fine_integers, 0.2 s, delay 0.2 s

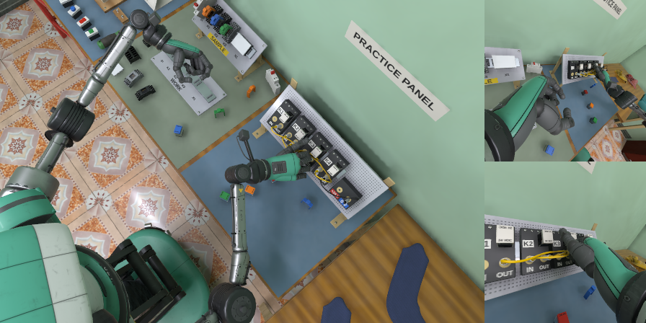R 718 -62 125, 57 1 -82, 65 -62 44, 0, tips 65 96 80, 22 55 81, 4 55 84, -12 51 79, -29 49 69. L 615 271 242, -37 -80 -48, -93 29 23, 12, tips 18 -28 106, 18 -66 108, 6 -44 74, -10 -40 66, -22 -39 60. Base. Camera 382 -212 1125, 19 23 -95, 77 -64 0
71850,-6235,12483,25028,12117,7922,0,6455,9578,7968,2242,5534,8071,440,5462,8364,-1196,5123,7852,-2927,4859,6885,61497,27069,24235,13634,-16137,5359,1168,1776,-2824,10631,1768,-6590,10812,644,-4395,7404,-968,-4032,6598,-2155,-3942,5966,0,0,0

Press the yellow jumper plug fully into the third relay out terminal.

72587,-6203,10729,25286,12504,7539,0,6397,9556,7974,2242,5534,8271,478,5523,8703,-1196,5124,7846,-2931,4856,6877,62079,27129,23844,13633,-16083,5317,1186,1769,-2809,10632,1769,-6588,10806,645,-4402,7331,-972,-4030,6605,-2135,-3945,5976,13,4,3
